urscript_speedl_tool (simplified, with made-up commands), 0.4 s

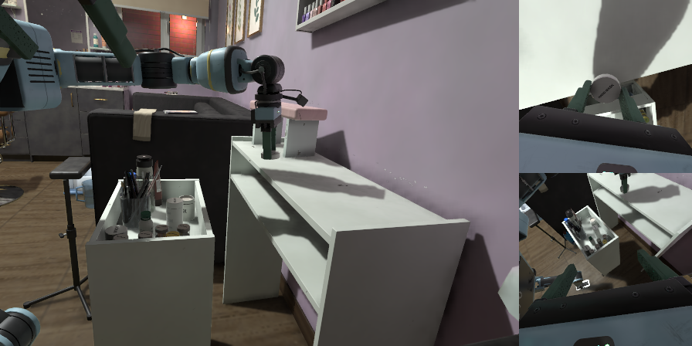R -199 -19 344, 14 66 74, 98 0 -19, 110. L 42 174 798, 11 99 3, -23 5 -97, 50. Camera 1010, 2 28 96, 100 -8 0

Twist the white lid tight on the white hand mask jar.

right: speedl(in_tool([0.000, 0.000, 0.000, 0.00, 0.00, 0.00]), a=5)
right: rq_move(0)
left: speedl(in_tool([-0.130, -0.006, -0.055, 0.23, 0.50, -0.54]), a=5)
left: rq_move(161)
